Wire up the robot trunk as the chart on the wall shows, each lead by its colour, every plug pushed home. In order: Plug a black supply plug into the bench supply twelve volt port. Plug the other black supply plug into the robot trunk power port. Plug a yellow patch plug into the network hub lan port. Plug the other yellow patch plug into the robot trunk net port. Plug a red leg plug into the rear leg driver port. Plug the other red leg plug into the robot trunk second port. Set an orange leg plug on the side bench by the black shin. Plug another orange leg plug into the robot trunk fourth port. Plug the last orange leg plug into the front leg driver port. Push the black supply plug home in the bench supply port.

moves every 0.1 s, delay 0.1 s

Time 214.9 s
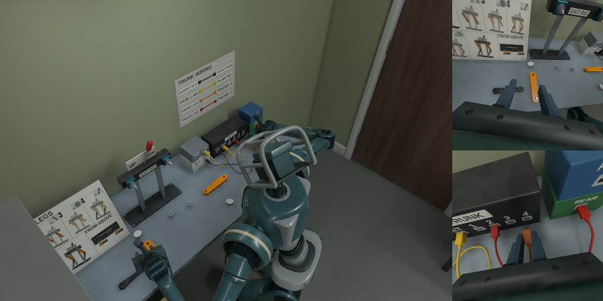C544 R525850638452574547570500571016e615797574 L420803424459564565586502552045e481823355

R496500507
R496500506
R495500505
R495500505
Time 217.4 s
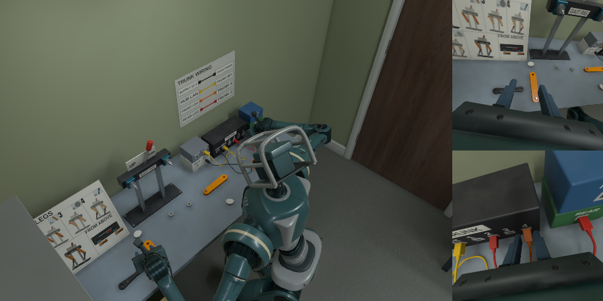C544 R523847641451573547570501571025e613793577 L420803424459564565586502552045e481823355

R515480493500510500505
R518483493500514500500
R520488494500517500509
R522491494500519500500
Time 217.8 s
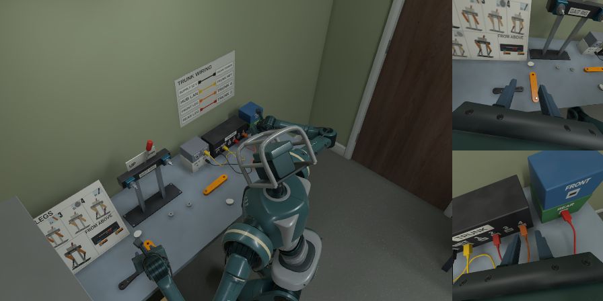C544 R530840638461574556583501556035e618795572 L420803424459564565586502552045e481823355

R523493493500519500504e507508491
R523496492500518500500
R524499492500518500503
R524501492499519499500
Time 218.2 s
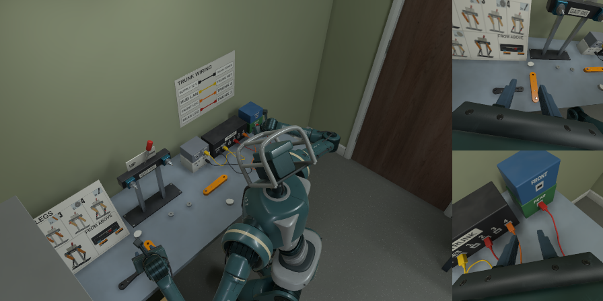C544 R541838634478573564595501531042e621797568 L420803424459564565586502552045e481823355

R524502491499519499504
R524503491500518499500
R524503491500518499503e502506496
R523503491499519500500e502505497
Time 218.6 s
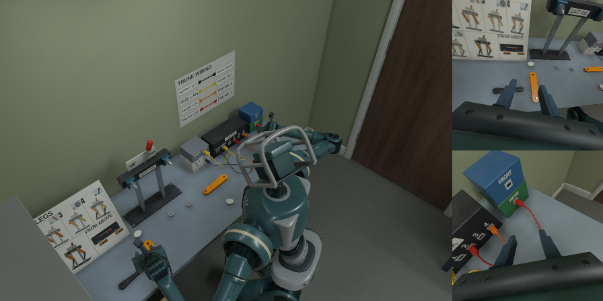C544 R551839631498574567600500503049e623799566 L420803424459564565586502552045e481823355

R523503491499519500503e500502499
R524503490500518499500e501501498
R523502489500518499503
R524501489499519499500
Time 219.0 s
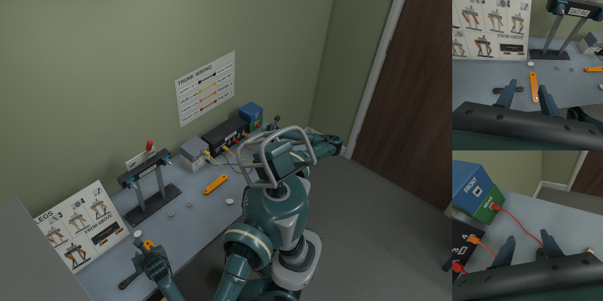C544 R561840626516574565597500475055e623799565 L420803424459564565586502552045e481823355

R524501488499519499504
R524501487500518500500e503489499
R524502486500518500503e504482500
R524505484500519500500e502482501
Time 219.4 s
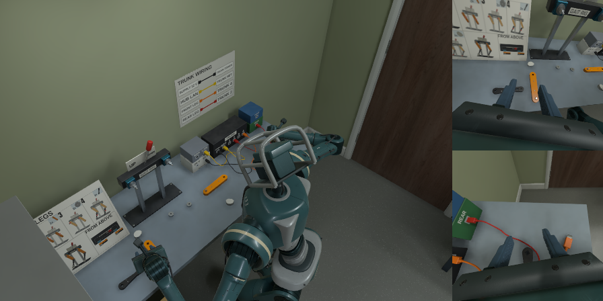C544 R572841620533575557586500450062e625795564 L420803424459564565586502552045e481823355

R523508483500519500500e502482501
R523509481500518500500e502481500
R522510480500518500500e500483501
R520511480500516500500e500487500
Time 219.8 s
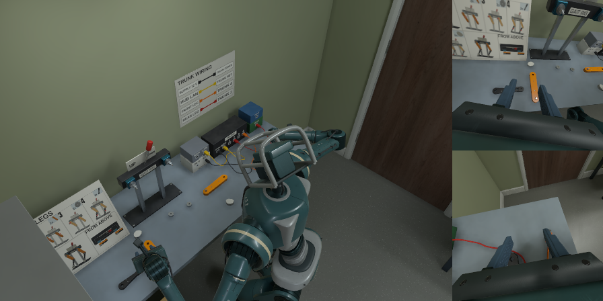C544 R582845612548575546569500428062e626788564 L420803424459564565586502552045e481823355

R516511483500513500500e500489501
R512510487500510500500
R507508492500506500500
R503504496500503500500
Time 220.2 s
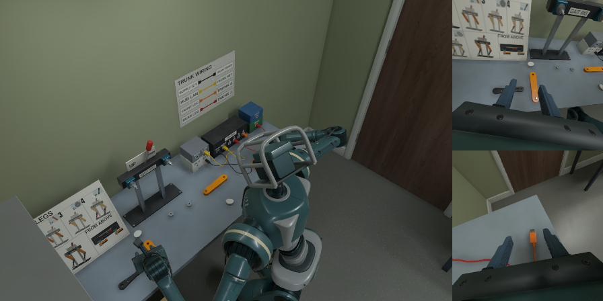C544 R587849606554575539557501418062e626785564 L420803424459564565586502552045e481823355

hold
hold
hold
R501506501500502499488
R503512501500504499475
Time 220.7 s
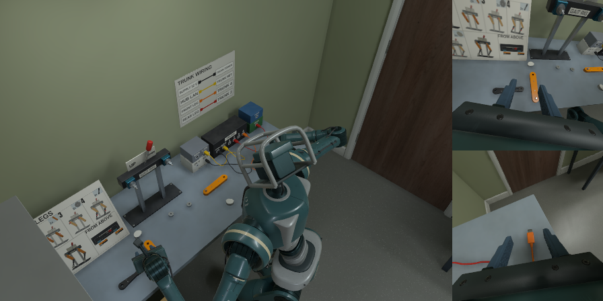C544 R587850606555575538556501417062e625785565 L420803424459564565586502552045e481823355

R504516501499505500500
R504517500499505500485
R502514500500503500500
R501511500
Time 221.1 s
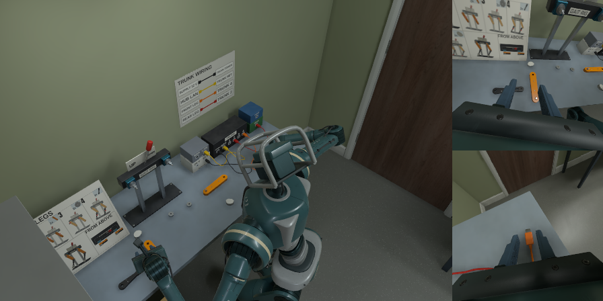C544 R589857606558574533550499414033e623785568 L420803424459564565586502552045e481823355

R500509500
R500507500
R500504500
R500501500500500500497
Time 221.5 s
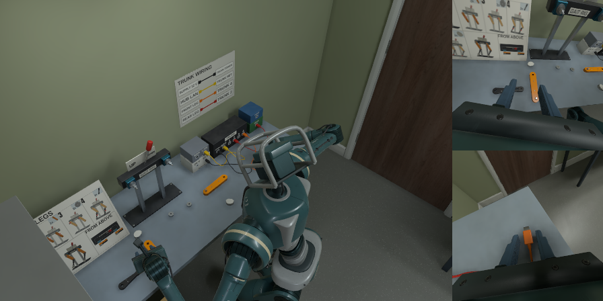C544 R589860607558574533550500413033e622785569 L420803424459564565586502552045e481823355

R500501500
R501501500499500500470
hold
R501501499
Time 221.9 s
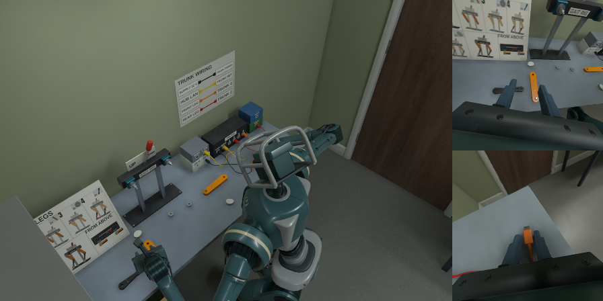C544 R589860607558574534550500414017e621785569 L420803424459564565586502552045e481823355

hold
hold
hold
R501493499
R500484500
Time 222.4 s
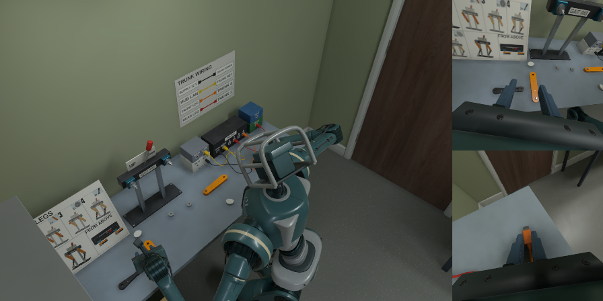C544 R589860607558574533550500414016e622785568 L420803424459564565586502552045e481824355

R497474505499496500500e509501490
R495467509498491500500e511501488
R493463512497486501500e512498487
R492463514496483501500e511497487
